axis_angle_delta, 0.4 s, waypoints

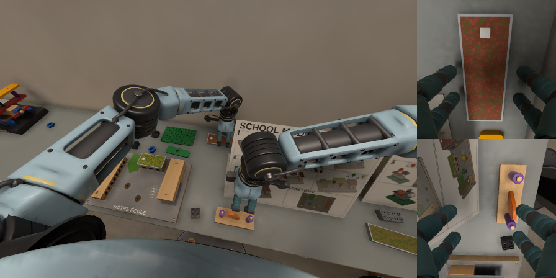R 276 -59 132, 0 0 -100, -100 -2 0, 66, tips 19 -41 131, 19 41 131, -19 41 131, -19 -41 131. L 551 14 30, 0 0 -100, 100 0 0, 67, tips 19 42 131, 19 -41 131, -19 -41 131, -19 42 131. Base. Camera 127 12 586, 58 10 -80, 17 -98 0

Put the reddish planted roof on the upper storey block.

right position: 0.0 0.0 0.0; gripper: 6.6; index: 0.0 0.0 0.0
left position: 0.0 0.0 -1.6; rotation: -0.07 -1.00 0.06 0.2; gripper: 6.5; thumb: 0.0 -0.1 0.0; index: 0.0 0.1 0.0; middle: 0.0 0.1 0.0; ring: 0.0 -0.1 0.0
base: 0.0 0.0 0.0
